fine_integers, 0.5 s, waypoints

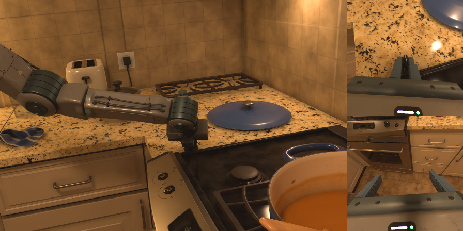R 714 -261 175, 35 69 -63, 86 -51 -8, 110. L 487 773 28, -31 65 -70, 90 43 0, 14. Camera 982 -64 459, -52 79 -33, 85 52 -8
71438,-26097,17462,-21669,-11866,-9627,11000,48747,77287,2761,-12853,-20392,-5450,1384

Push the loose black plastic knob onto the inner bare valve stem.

71407,-26079,17498,-21662,-11867,-9644,11000,48512,70194,6717,-15799,-17836,-7640,0
